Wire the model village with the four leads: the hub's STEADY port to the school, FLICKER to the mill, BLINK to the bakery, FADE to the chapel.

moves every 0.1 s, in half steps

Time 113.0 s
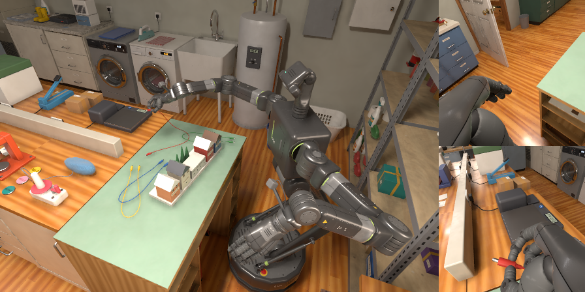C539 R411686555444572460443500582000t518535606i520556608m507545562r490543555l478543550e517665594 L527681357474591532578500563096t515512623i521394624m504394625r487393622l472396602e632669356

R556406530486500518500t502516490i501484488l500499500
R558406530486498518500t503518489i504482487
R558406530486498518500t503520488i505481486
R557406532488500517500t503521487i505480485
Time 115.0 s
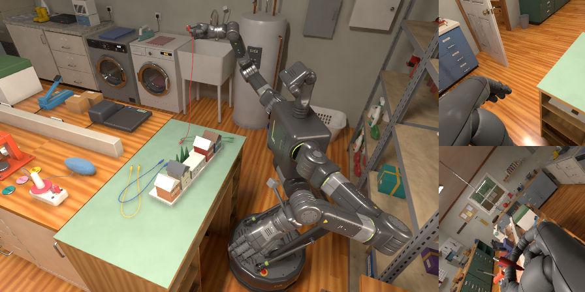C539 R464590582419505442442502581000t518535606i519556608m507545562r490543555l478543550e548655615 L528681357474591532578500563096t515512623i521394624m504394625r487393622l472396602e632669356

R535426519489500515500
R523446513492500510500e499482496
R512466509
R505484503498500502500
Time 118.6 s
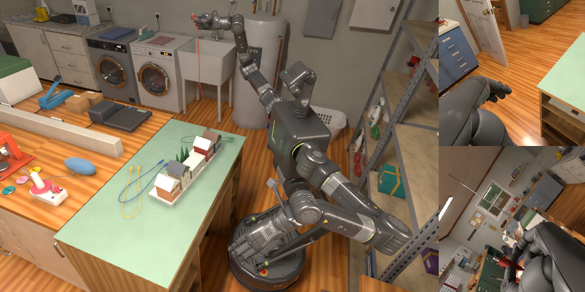C539 R470577584419495442442502581000t518535606i519556608m507545562r490543555l478543550e547651614 L528681357474591532578500563096t515512623i521394624m504394625r487393622l472396602e632669356

Rt500509496i502489493m500500501l500499501
hold
hold
hold
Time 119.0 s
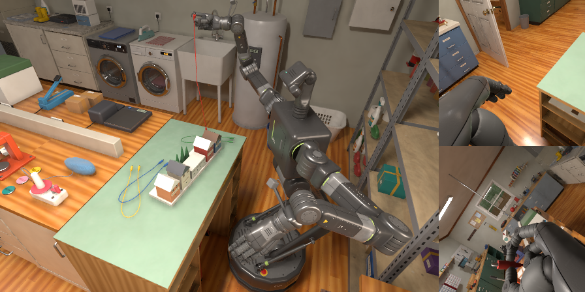C539 R470577584419495442442502581000t516534607i524554607m507545563r490544556l478542551e547651614 L528681357474591532578500563096t515512623i521394624m504394625r487393622l472396602e632669356

Rt504511495
hold
hold
hold
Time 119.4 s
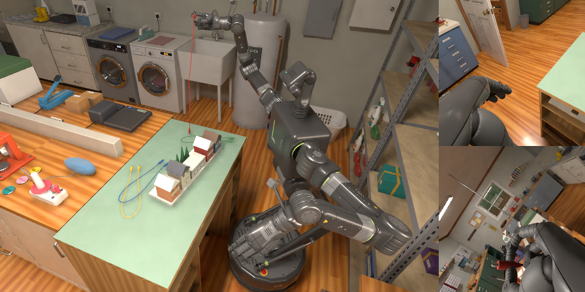C539 R470577584419495442442502581000t516534607i525554607m507545563r490544556l478542551e547651614 L528681357474591532578500563096t515512623i521394624m504394625r487393622l472396602e632669356

Rt505511494
hold
hold
hold
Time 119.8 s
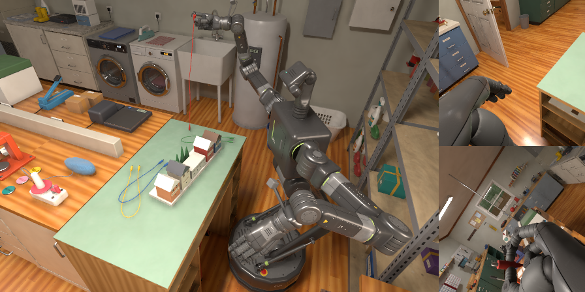C539 R470577584419495442442502581000t516534607i525554607m507545563r490544556l478542551e547651614 L528681357474591532578500563096t515512623i521394624m504394625r487393622l472396602e632669356

Rt506511494i497490493
hold
hold
Ri502492495
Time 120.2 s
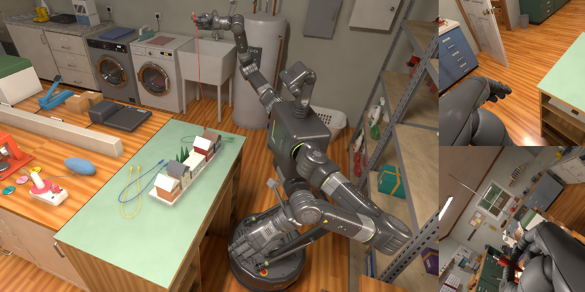C539 R470577584419495442442502581001t520534606i519555608m507545563r490544556l478542551e547651614 L528681357474591532578500563096t515512623i521394624m504394625r487393622l472396602e632669356

hold
hold
hold
hold
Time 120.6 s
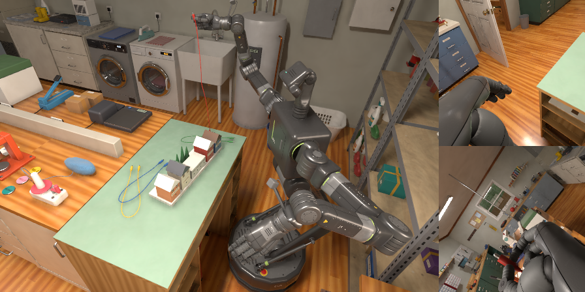C539 R470577584419495442442502581000t521535606i519556608m507545563r490544556l478542551e547651614 L528681357474591532578500563096t515512623i521394624m504394625r487393622l472396602e632669356

Rt500509496i501490494
hold
hold
hold
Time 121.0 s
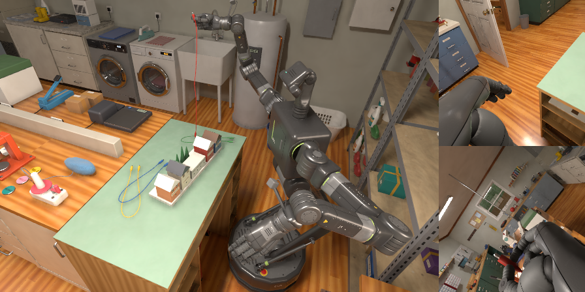C539 R470577584419495442442502581000t521535606i519555608m507545563r490544556l478542551e547651614 L528681357474591532578500563096t515512623i521394624m504394625r487393622l472396602e632669356

hold
hold
hold
hold
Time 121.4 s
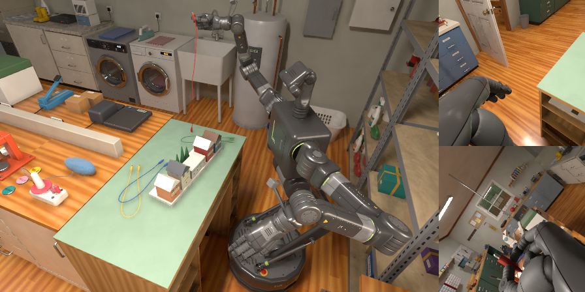C539 R470577584419495442442502581000t521535606i519555608m507545563r490544556l478542551e547651614 L528681357474591532578500563096t515512623i521394624m504394625r487393622l472396602e632669356

hold
hold
hold
hold
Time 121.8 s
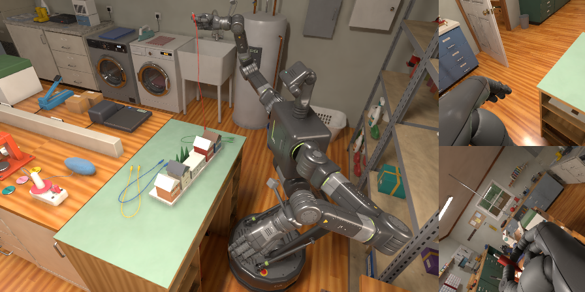C539 R470577584419495442442502581000t521535606i519555608m507545563r490544556l478542551e547651614 L528681357474591532578500563096t515512623i521394624m504394625r487393622l472396602e632669356

hold
hold
hold
hold
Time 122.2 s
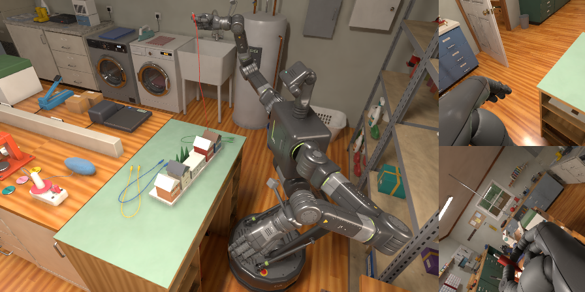C539 R470577584419495442442502581000t521535606i519555608m507545563r490544556l478542551e547651614 L528681357474591532578500563096t515512623i521394624m504394625r487393622l472396602e632669356

hold
Rt499509496i502490493
hold
hold
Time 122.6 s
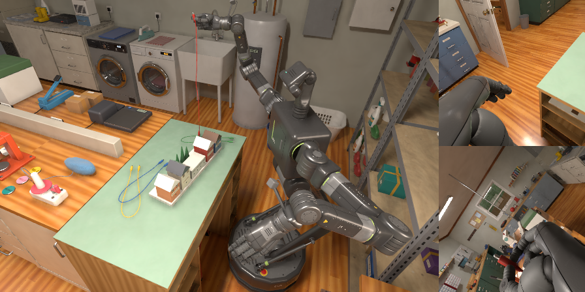C539 R470577584419495442442502581000t519535606i519555608m507545563r490544556l478542551e547651614 L528681357474591532578500563096t515512623i521394624m504394625r487393622l472396602e632669356

R495498495502500498500
R489496488503500493500
R483496477507500486500
R476494468510500481500
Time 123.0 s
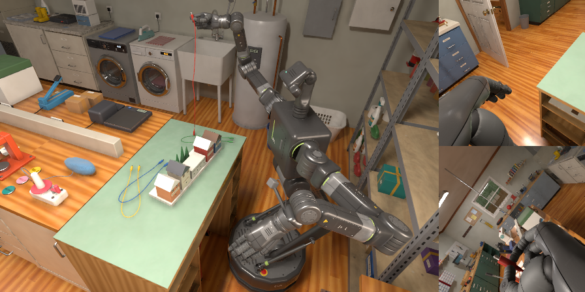C539 R469577582419500442442503581000t519535606i519555608m507545563r490544556l478542551e545649612 L528681357474591532578500563096t515512623i521394624m504394625r487393622l472396602e632669356

R473492461513500477500
R470490458515500474500
R467490456514500472500
R467492454514500472500
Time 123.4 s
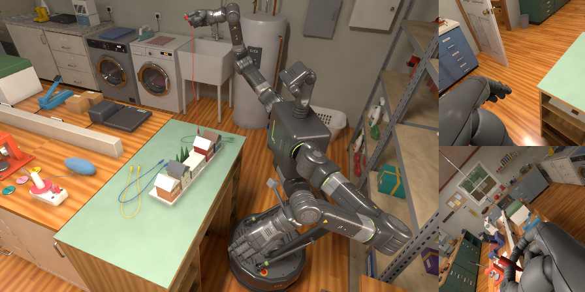C539 R464576574421519442442505581000t519535606i519555608m507545563r490544556l478542551e537638605 L528681357474591532578500563096t515512623i521394624m504394625r487393622l472396602e632669356

R469492454513500477500
R469494454510500481500
R467496456508500488500
R467496456
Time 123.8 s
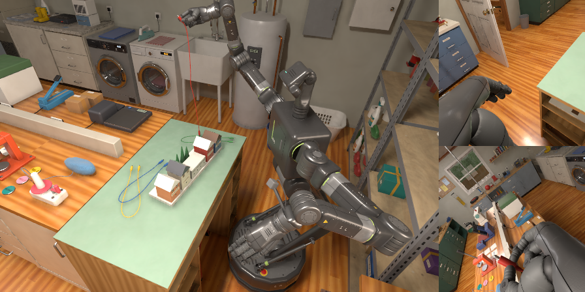C539 R458575565425534444443507582000t519535606i519555608m507545563r490544556l478542551e531629595 L528681357474591532578500563096t515512623i521394624m504394625r487393622l472396602e632669356

R467496456502502498500
R467496456
R472498451
R478504448
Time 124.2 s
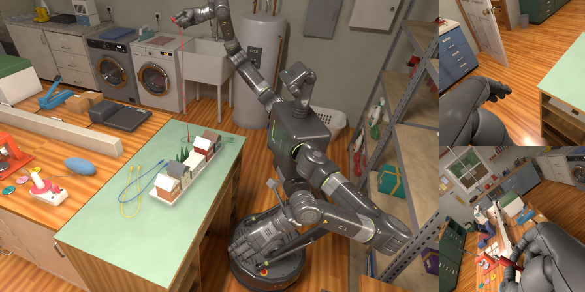C539 R451575554425536445443507582000t519535606i519555608m507545563r490544556l478542551e527626589 L528681357474591532578500563096t515512623i521394624m504394625r487393622l472396602e632669356

R490518439
R506532429500498500500
R523546419500490500500
R535556410500480500500
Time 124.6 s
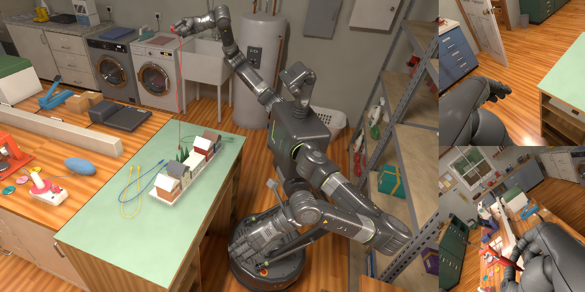C539 R454582538427535442440507580000t519535606i519555608m507545563r490544556l478542551e524627587 L528681357474591532578500563096t515512623i521394624m504394625r487393622l472396602e632669356

R539562409502466498500t500511495i503488492
R539564411505456495500t500513493i503486490
R538566413512448489500t501516492i504484488
R540568413521446485500t501518490i504482486
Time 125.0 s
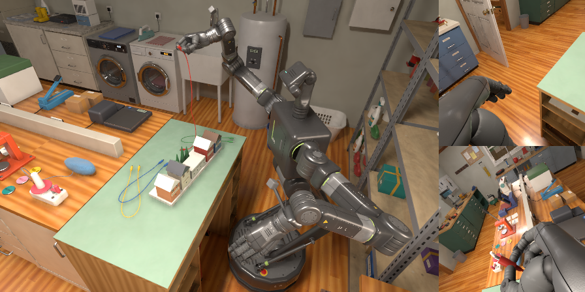C539 R463596519449542425419506559000t518535606i519555608m507545563r490544556l478542551e522634589 L528681357474591532578500563096t515512623i521394624m504394625r487393622l472396602e632669356

R540570413530446481500t502520489i505481485
R540570413536450477500t502520488i505480484
R539574411534452480500
R542576413527454486500e474506469
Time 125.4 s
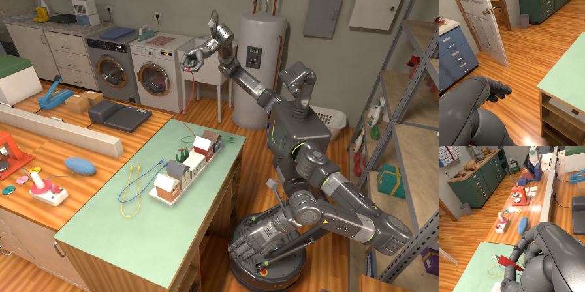C539 R473611501482564425405508530000t518536606i519555608m507545563r490544556l478542551e517635584 L528681357474591532578500563096t515512623i521394624m504394625r487393622l472396602e632669356

R542578415519454492500t502519489i505481485e477520481
R541580421509456496500
R541584427502462498500t502520488i505480484
R542592433500468500500
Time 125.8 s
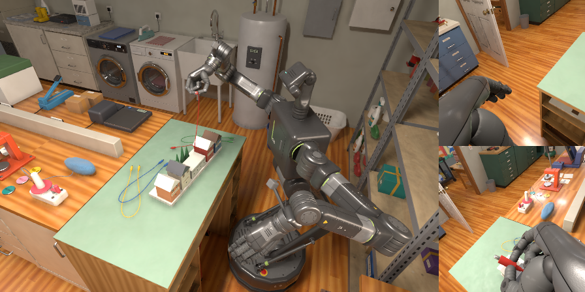C539 R483628484505569428400510502000t518536606i519555608m507545563r490544556l478542551e512641581 L528681357474591532578500563096t515512623i521394624m504394625r487393622l472396602e632669356

R541598444500480500500
R538606452500490500500
R538608461t501516491i504483487m500500499l500501499
R539614462t501512494i503486490r500500499
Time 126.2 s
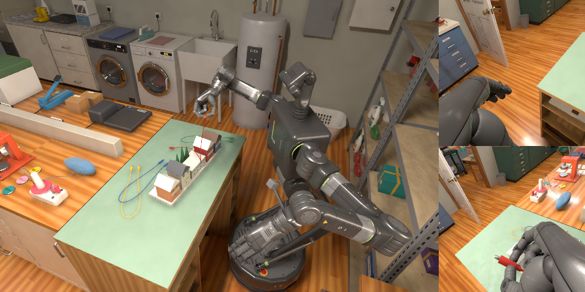C539 R491650474510569429401509495000t518535606i519555608m507545562r490544555l478542550e509650580 L528681357474591532578500563096t515512623i521394624m504394625r487393622l472396602e632669356

R537612465t500508496i502489492
R535608465502504498500
R530596471505514495500
R524584478509528494500
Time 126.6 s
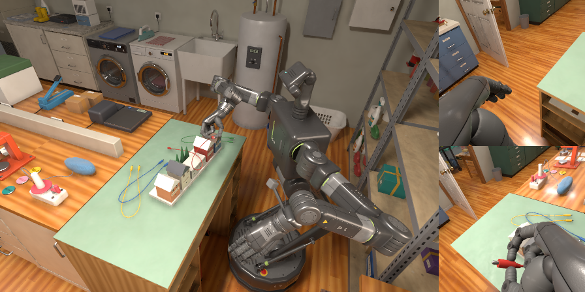C539 R497669468508570429401511500000t517534607i523554607m507545562r490543555l478542550e505658576 L528681357474591532578500563096t515512623i521394624m504394625r487393622l472396602e632669356

R516566488515544493500t503511495m500500501r500500501l501499501
R511552493518556490500e472460404
R507544496522562489500t504514493i498488492e481436389
R506540499524566486500t504516491i498486490e495416388
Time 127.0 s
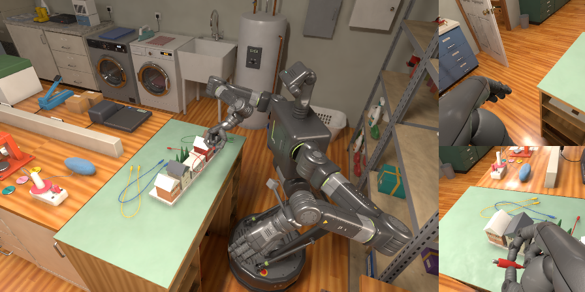C539 R499683466487579440410515541000t517535607i521555607m507545563r490543556l478541551e500651559 L528681357474591532578500563096t515512623i521394624m504394625r487393622l472396602e632669356

R504540499524568486500t504518490i500484488e511404387
R502542500524568488500t504519489i503482487e524406388
R502552500522568489500t504521487i504480485e530422389
R502562500518566490500e533444392
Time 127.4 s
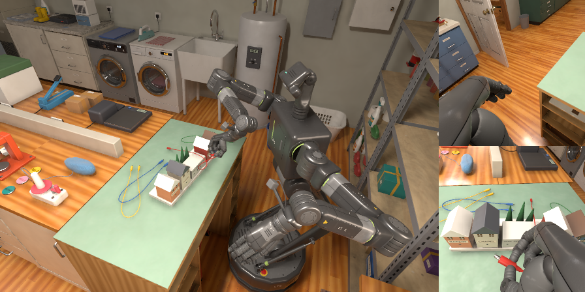C539 R500693466471589464440512579000t519535606i519555608m507545563r490543556l478541551e503634536 L528681357474591532578500563096t515512623i521394624m504394625r487393622l472396602e632669356

R500578500510566491500e521484401
R498592502505568495500e490554420 L498498502
R492596508500566498500e467612446
R482594512496568501500t502519489i504482486e462644468
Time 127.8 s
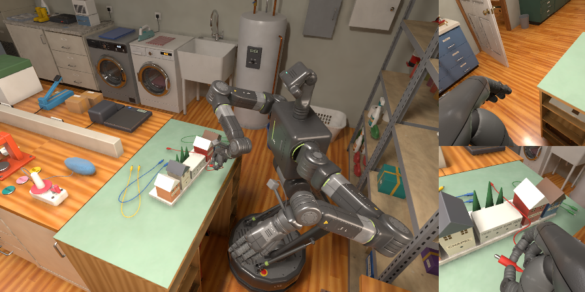C539 R499712467461590483483511598000t519535606i519555608m507545563r490543556l478541551e503641520 L528681357474591532578500563096t515512623i521394624m504394625r487393622l472396602e632669356

R471578517493568506500t501515492i503485489m500500499r499500499l500501499e474626485
R467566518491568506500t501510495i502489492e486594493
R465554518490566509500t501509496i502490493e495558495
R465552518492560508500e496558501
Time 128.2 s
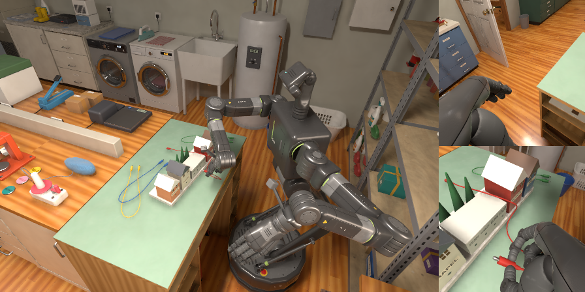C539 R492725471452588499529517594000t519535606i522555608m507545562r489543555l478542550e499661519 L527681357474591532578500563096t515512623i521394624m504394625r487393622l472396602e632669356

R471554517493548506500t502512495i500487491l501500501e497566505
R476554514495534503500t502511495i500488492e499560504
R484548510497518503500t502512494i501488491
R491542506498508502500t501509495i502490493
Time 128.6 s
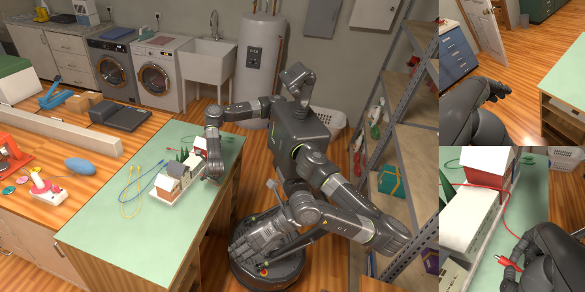C539 R487735473451587507548520586000t519535606i519555608m507545562r489543555l478542551e498673520 L527681357474591532578500563096t515512623i521394624m504394625r487393622l472396602e632669356

R497524503t501509496m500500501
hold
hold
hold
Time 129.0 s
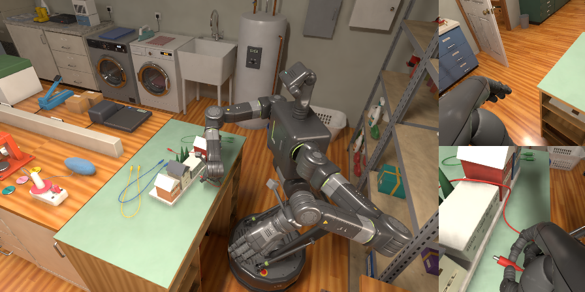C539 R487738474450586507548521585000t519535607i520555608m507545563r489543555l478542551e499674520 L528681357474591532578500563096t515512623i521394624m504394625r487393622l472396602e632669356

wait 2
R500500502
R503498503
hold
R501498504
hold
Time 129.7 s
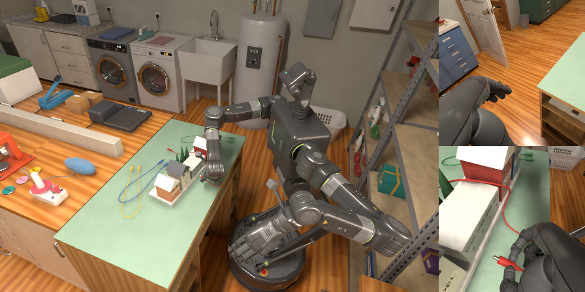C539 R487738474450586507548521585001t519535607i520555608m507545563r489543555l478542551e498674520 L528681357474591532578500563096t515512623i521394624m504394625r487393622l472396602e631669356

hold
R498504502
R498510502e502518500
Re502518500
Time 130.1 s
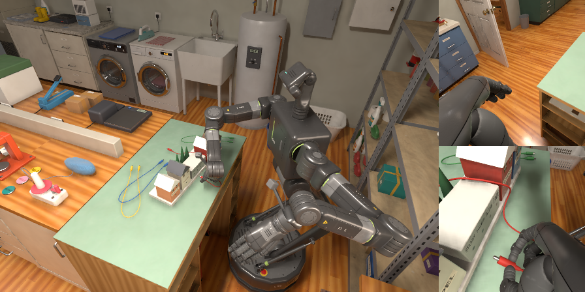C539 R487739474450586507548521585001t519535607i520555608m507545563r489543555l478542551e499675520 L528681357474591532578500563096t515512623i521394624m504394625r487393622l472396602e631669356

hold
hold
R500500502
hold
hold
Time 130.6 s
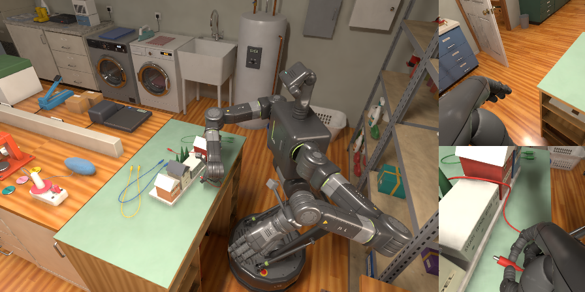C539 R487739474450586507548521585001t519535607i520555608m507545563r489543555l478542551e499677521 L528681357474591532578500563096t515512623i521394624m504394625r487393622l472396602e631669356

R494498508497498495500
R489498513493498489500e495486515
R483500516490498484500e493474522
R481502517490498482500e493470524
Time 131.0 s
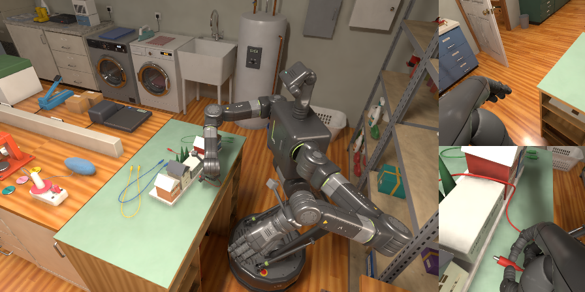C539 R485740476457590502549521585001t519535607i520555608m507545563r489543555l478542551e498674524 L528681357474591532578500563096t515512623i521394624m504394625r487393622l472396602e632669356

R481502517490498482500e494476520
R485498514493498485500e496482519
R492498510e498490511
R497500507497500497500
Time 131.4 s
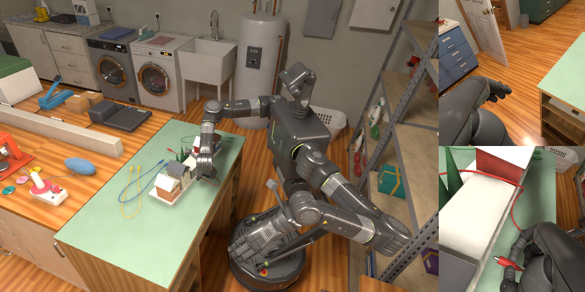C539 R483740478465594498550520584001t519535607i520555608m507545563r489543555l478542551e497670528 L527681357474591532578500563096t515512623i521394624m504394625r487393622l472396602e632669356

hold
hold
hold
R495498503
R491498506
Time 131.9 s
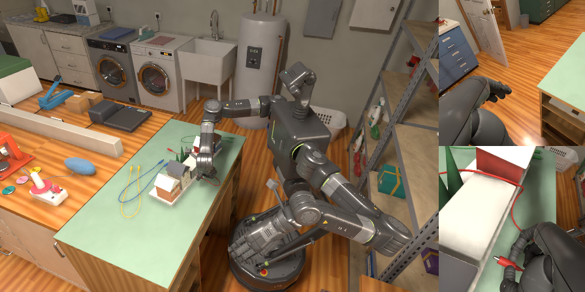C539 R483740478465594497550521584001t519535607i520555608m507545563r489543555l478542551e497670529 L528681357474591532578500563096t515512623i521394624m504394625r487393622l472396602e632669356

R488498509
R486498509
R488496509
R489496507500498498500
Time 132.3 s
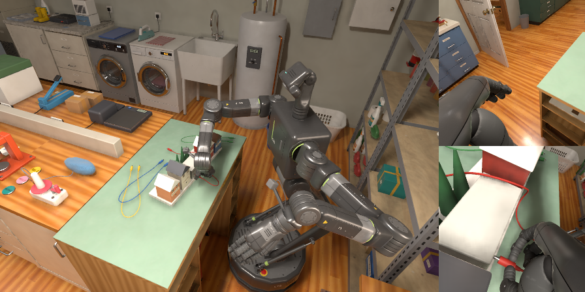C539 R480740479465594498550521584001t519535607i520555608m507545563r489543555l478542551e497670530 L528681357474591532578500563096t515512623i521394624m504394625r487393622l472396602e632669356

R489494507t502511495i501489492
R487494507500498498500t502513493i501487490
Rt503515492i503485490
Rt503517490i504484488
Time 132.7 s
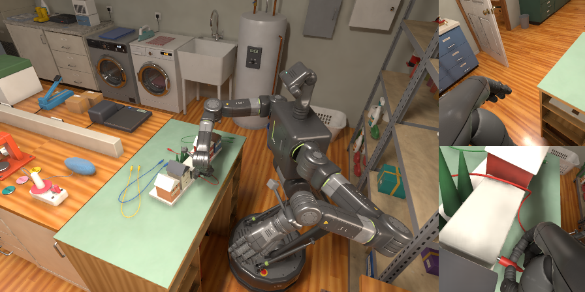C539 R479739479467594497549520585000t518535606i519555608m507545563r489543555l478542551e497670530 L528681357474591532578500563096t515512623i521394624m504394625r487393622l472396602e632669356

Rt503519489i504482487
Rt504521488i505481485
hold
R493498506
